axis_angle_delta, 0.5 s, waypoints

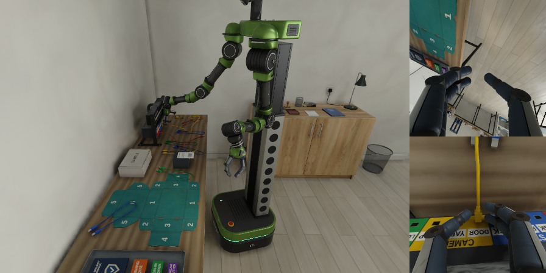R 561 -599 865, 22 0 -98, 19 98 4, 22, tips 0 -20 145, 12 19 147, -12 19 146. L 281 427 991, 33 34 -88, -94 6 -33, 22, tips 0 20 146, 12 -19 147, -12 -19 147. Base. Camera 637 1315 1706, -20 -86 -46, -97 23 -1

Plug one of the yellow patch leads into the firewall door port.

right position: 0.0 0.1 0.1; rotation: -0.84 -0.52 -0.14 3.1; gripper: 1.4; thumb: 0.0 0.4 0.0; index: 0.0 -0.5 0.0; middle: 0.0 -0.4 0.0
left position: 0.0 0.0 0.0; rotation: -0.52 -0.85 -0.08 0.1; gripper: 2.2; thumb: 0.0 0.0 0.0; index: 0.0 0.0 0.0; middle: 0.0 0.0 0.0
base: 0.0 0.0 0.0
